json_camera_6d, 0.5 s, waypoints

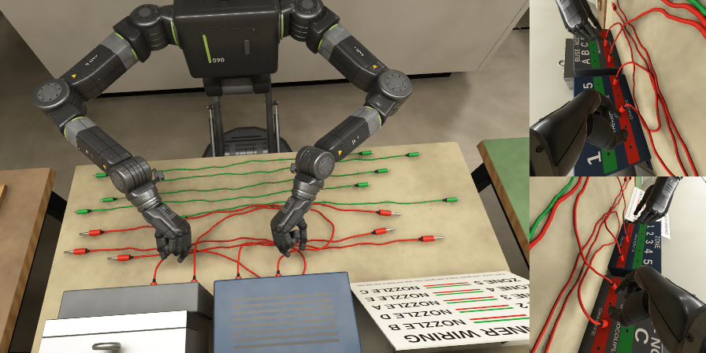R -227 195 807, -13 95 27, 98 17 -13, 14, tips 15 26 124, 15 68 125, 7 44 74, -10 40 66, -21 39 59. L 73 179 810, 29 92 27, 92 -34 19, 13, tips 15 -27 124, 15 -67 125, 6 -43 74, -10 -40 66, -21 -39 60. Base. Camera 887, -2 -47 -88
{"right": {"position": [-0.227, 0.195, 0.807], "rotation": [0.169, -0.251, 0.953, 0.977, 0.170, -0.128], "gripper": 0.014, "thumb": [0.015, 0.026, 0.124], "index": [0.015, 0.068, 0.125], "middle": [0.007, 0.044, 0.074], "ring": [-0.010, 0.040, 0.066], "little": [-0.021, 0.039, 0.059]}, "left": {"position": [0.073, 0.179, 0.810], "rotation": [-0.268, -0.192, 0.944, 0.919, -0.345, 0.191], "gripper": 0.013, "thumb": [0.015, -0.027, 0.124], "index": [0.015, -0.067, 0.125], "middle": [0.006, -0.043, 0.074], "ring": [-0.010, -0.040, 0.066], "little": [-0.021, -0.039, 0.060]}, "base": [0.000, 0.000, 0.000]}

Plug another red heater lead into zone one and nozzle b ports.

{"right": {"position": [-0.353, 0.177, 0.817], "rotation": [0.542, -0.087, 0.836, 0.687, 0.619, -0.381], "gripper": 0.015, "thumb": [0.015, 0.026, 0.124], "index": [0.015, 0.067, 0.125], "middle": [0.007, 0.044, 0.074], "ring": [-0.010, 0.041, 0.065], "little": [-0.021, 0.039, 0.059]}, "left": {"position": [0.182, 0.146, 0.824], "rotation": [-0.608, -0.008, 0.794, 0.556, -0.718, 0.419], "gripper": 0.013, "thumb": [0.015, -0.027, 0.124], "index": [0.015, -0.067, 0.126], "middle": [0.006, -0.044, 0.074], "ring": [-0.010, -0.040, 0.065], "little": [-0.021, -0.039, 0.060]}, "base": [0.000, 0.000, 0.000]}
